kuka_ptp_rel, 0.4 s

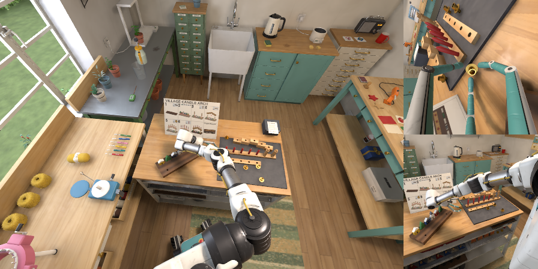R joints 62 16 -96 46 55 -106 -27, 586 -374 27, -33 -69 -64, 28 58 -77, 42, tips 0 -28 200, 24 14 200, -23 14 200. Torso joints 477. Base. Camera 56 -22 1174, 51 -23 -83, -40 -91 1

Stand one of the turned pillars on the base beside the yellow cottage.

PTP_REL {A1 0.00, A2 0.02, A3 0.01, A4 0.06, A5 -0.02, A6 -0.02, A7 0.03}
GRIP(19.3)
SET_thumb({thumb_x 0.0, thumb_y 11.5, thumb_z 0.0})
SET_index({index_x -9.9, index_y -6.3, index_z 0.0})
SET_middle({middle_x 10.8, middle_y -5.4, middle_z -0.1})
